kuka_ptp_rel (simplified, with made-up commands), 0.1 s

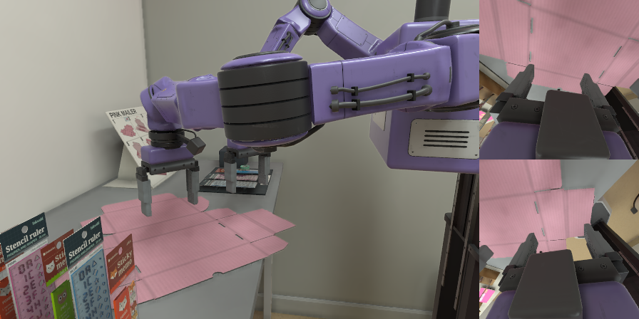R joints 130 -4 43 102 -30 -52 117, 419 16 113, 0 0 -100, -59 -81 0, 94. L joints 81 44 94 93 -63 -107 46, 538 196 115, 0 1 -100, -59 -81 -1, 94. Torso joints 756. Base. Camera 224 769 358, 27 -94 -23, -96 -27 -1

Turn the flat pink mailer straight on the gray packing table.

R: PTP_REL {A1 0.31, A2 0.22, A3 -0.04, A4 0.54, A5 -0.17, A6 0.33, A7 0.02}
L: PTP_REL {A1 0.17, A2 0.01, A3 -0.09, A4 0.38, A5 0.04, A6 -0.10, A7 0.42}
SET_base({forward 18.7, left 0.3, turn_left 2.29})
